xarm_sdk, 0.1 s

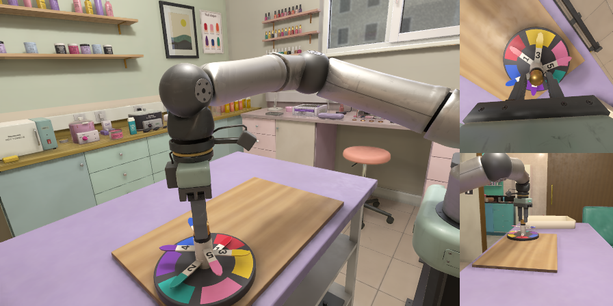R 439 -373 109, 0 0 -100, 66 75 0, 38. Camera 673 -68 351, -69 -66 -30, -68 73 -6
arm.set_servo_cartesian([439.2, -373.3, 109.2, -179.9, 0.1, 138.8])
arm.set_gripper_position(291)

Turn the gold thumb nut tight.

arm.set_servo_cartesian([438.5, -373.8, 108.2, -179.9, 0.1, 138.3])
arm.set_gripper_position(0)
